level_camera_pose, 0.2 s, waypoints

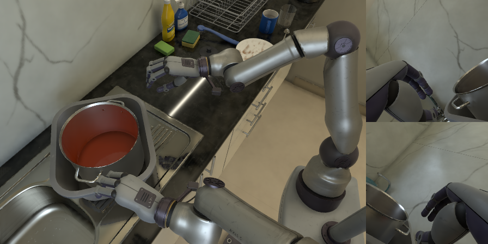R -88 655 613, -73 68 -4, -67 -73 -11, 29, tips 17 28 137, 25 74 138, 6 74 138, -14 75 134. L -172 656 263, -68 68 25, 62 73 -30, 29, tips 17 -29 136, 25 -74 138, 5 -75 138, -14 -75 134. Camera 905, 0 81 58, 100 0 0
R478664403427568496433427489029t500500500i500500500m500500500r500500500 L457664316432568525562573470029t500500500i500500500m500500500r500500500

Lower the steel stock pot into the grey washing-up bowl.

done
